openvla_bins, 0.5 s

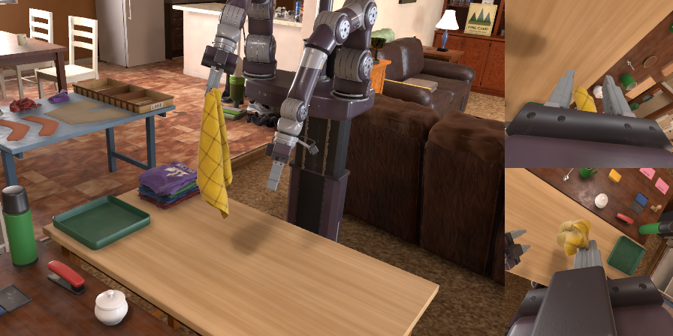R -119 -209 1349, -28 96 -5, -95 -29 -15, 3. L 58 48 1412, -28 95 11, -7 9 -99, 47. Base. Camera 1711, 5 -91 -40

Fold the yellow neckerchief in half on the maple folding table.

134 143 141 132 187 116 9 120 136 155 118 89 149 127 128 128 128
